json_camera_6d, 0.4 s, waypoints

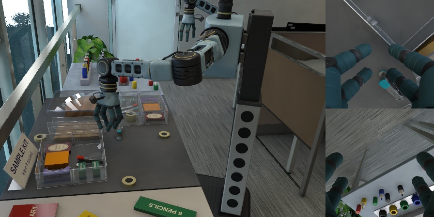R 144 -417 1826, -3 91 42, -41 37 -83, 90, tips 19 -53 131, 19 53 131, -19 53 131, -19 -53 131. L -206 64 1167, -7 96 26, -84 -19 51, 20, tips 19 18 131, 19 -18 131, -19 -18 131, -19 18 131. Base. Camera 1451, 4 -91 -42
{"right": {"position": [0.144, -0.417, 1.826], "rotation": [0.910, 0.204, -0.362, -0.414, 0.372, -0.831], "gripper": 0.090, "thumb": [0.019, -0.053, 0.131], "index": [0.019, 0.053, 0.131], "middle": [-0.019, 0.053, 0.131], "ring": [-0.019, -0.053, 0.131]}, "left": {"position": [-0.206, 0.064, 1.167], "rotation": [-0.540, 0.179, -0.822, -0.839, -0.195, 0.508], "gripper": 0.020, "thumb": [0.019, 0.018, 0.131], "index": [0.019, -0.018, 0.131], "middle": [-0.019, -0.018, 0.131], "ring": [-0.019, 0.018, 0.131]}, "base": [0.000, 0.000, 0.000]}

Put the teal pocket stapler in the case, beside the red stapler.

{"right": {"position": [0.144, -0.417, 1.826], "rotation": [0.910, 0.204, -0.362, -0.414, 0.370, -0.832], "gripper": 0.090, "thumb": [0.019, -0.053, 0.131], "index": [0.019, 0.053, 0.131], "middle": [-0.019, 0.053, 0.131], "ring": [-0.019, -0.054, 0.131]}, "left": {"position": [-0.176, 0.030, 1.256], "rotation": [0.013, 0.232, -0.973, -0.998, 0.061, 0.001], "gripper": 0.020, "thumb": [0.019, 0.018, 0.131], "index": [0.019, -0.018, 0.131], "middle": [-0.019, -0.018, 0.131], "ring": [-0.019, 0.017, 0.131]}, "base": [0.000, 0.000, 0.001]}
